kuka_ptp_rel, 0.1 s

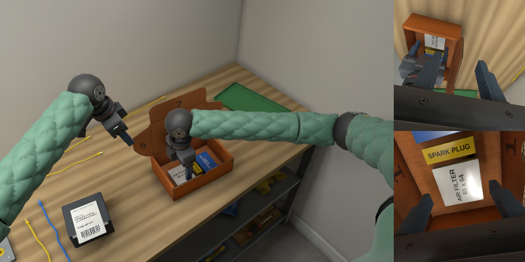R joints 30 47 -47 107 52 -92 -33, 678 -302 55, 1 0 -100, -97 24 -1, 83. L joints 66 14 -74 86 77 -81 -37, 784 -179 226, -8 -33 -94, 97 -23 0, 50. Torso joints 863. Base. Camera 184 150 920, 48 -51 -72, -72 -69 1

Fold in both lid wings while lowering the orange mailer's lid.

R: PTP_REL {A1 0.63, A2 0.87, A3 0.82, A4 1.41, A5 1.27, A6 -1.28, A7 0.38}
R: GRIP(79.4)
